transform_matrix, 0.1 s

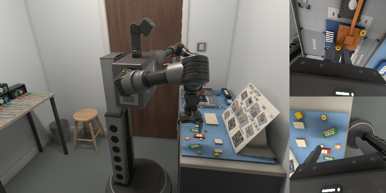R 397 -187 904, 0 0 -100, -93 -36 0, 110. L 435 511 863, 0 0 -100, 100 6 0, 22. Base. Camera 414 -1078 1509, -26 88 -40, 96 27 -4
right matrix: 0.362 -0.932 -0.001 0.397 -0.932 -0.362 0.001 -0.187 -0.001 0.001 -1.000 0.904; gripper: 0.110
left matrix: -0.057 0.998 0.000 0.435 0.998 0.057 -0.001 0.511 -0.001 0.000 -1.000 0.863; gripper: 0.022
base: 0.000 0.000 0.000

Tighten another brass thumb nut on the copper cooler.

right matrix: 0.362 -0.932 -0.001 0.397 -0.932 -0.362 0.001 -0.187 -0.002 0.001 -1.000 0.904
left matrix: -0.556 0.831 0.001 0.435 0.831 0.556 -0.001 0.512 -0.001 0.001 -1.000 0.864; gripper: 0.029
